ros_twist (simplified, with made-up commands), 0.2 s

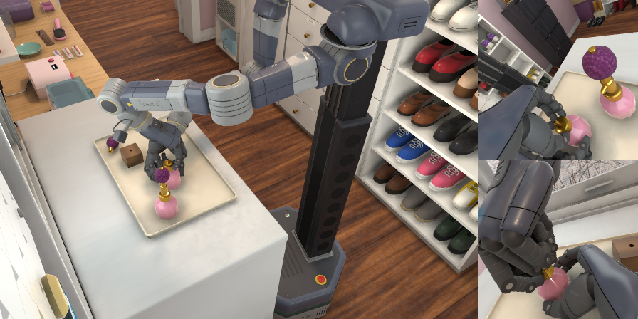R 510 127 35, -4 84 -55, 100 5 1, 51, tips 16 13 124, 24 79 126, 6 79 125, -10 44 56, -22 42 51. L 508 133 85, 0 0 -100, 94 -34 0, 21, tips 15 -27 124, 24 -64 126, 6 -63 125, -10 -43 56, -22 -42 51. Base. Camera 623 983 936, -25 -67 -70, -95 32 3

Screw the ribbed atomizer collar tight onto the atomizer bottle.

right_twist: {linear: {x: 0.000, y: 0.000, z: 0.000}, angular: {x: 0.00, y: 0.00, z: 0.00}}
right_gripper: {position: 0.036}
right_thumb: {thumb_x: 0.000, thumb_y: 0.000, thumb_z: 0.000}
right_index: {index_x: 0.000, index_y: 0.000, index_z: 0.000}
right_middle: {middle_x: 0.000, middle_y: 0.000, middle_z: 0.000}
right_ring: {ring_x: 0.000, ring_y: 0.000, ring_z: 0.000}
right_little: {little_x: 0.000, little_y: 0.000, little_z: 0.000}
left_twist: {linear: {x: -0.001, y: 0.000, z: -0.004}, angular: {x: 0.01, y: -0.01, z: 0.45}}
left_gripper: {position: 0.023}
left_thumb: {thumb_x: -0.005, thumb_y: 0.040, thumb_z: 0.005}
left_index: {index_x: 0.005, index_y: -0.035, index_z: 0.005}
left_middle: {middle_x: 0.000, middle_y: -0.025, middle_z: 0.005}
left_ring: {ring_x: 0.000, ring_y: 0.000, ring_z: 0.000}
left_little: {little_x: 0.000, little_y: 0.000, little_z: 0.000}
cmd_vel: {linear: {x: 0.000, y: 0.000}, angular: {z: 0.00}}
